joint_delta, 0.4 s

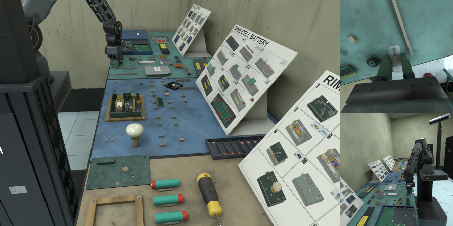R joints 37 42 103 0 36 65, 427 -278 814, 0 0 -100, -98 22 0, 25. Torso joints 479. Base. Camera -770 -372 1225, 85 -15 -51, -15 -99 4

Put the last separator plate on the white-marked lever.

R498500504500496340500 B500500500
